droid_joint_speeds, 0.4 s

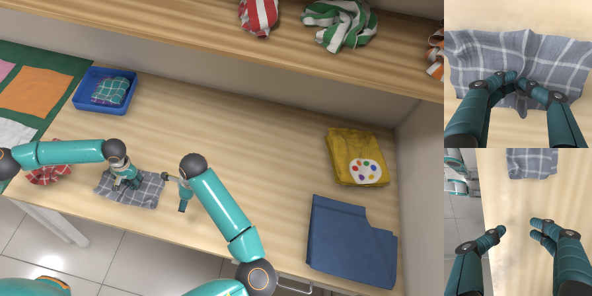R joints 97 79 -56 106 101 -90 47, 509 -243 917, 3 15 -99, 100 5 4, 40, tips 0 -29 146, 12 28 147, -12 28 147. L joints 109 32 -76 76 87 -84 -21, 551 -15 796, 0 -2 -100, -3 100 -2, 0, tips 0 8 143, 12 -9 144, -12 -9 144. Torso joints 381. Base. Camera 143 -402 1842, 53 8 -84, 25 -97 6

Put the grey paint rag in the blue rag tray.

[0.00, 0.00, 0.00, 0.01, 0.00, 0.00, 0.00, 0.69, 0.000, 0.000, 0.000, 0.000, 0.000, 0.000, 0.000, 0.000, 0.000, 0.06, 0.01, 0.03, 0.02, 0.04, -0.08, 0.04, 1.00, 0.000, 0.000, 0.000, 0.000, 0.000, 0.000, 0.000, 0.000, 0.000, 0.000, 0.000, 0.000, 0.000]
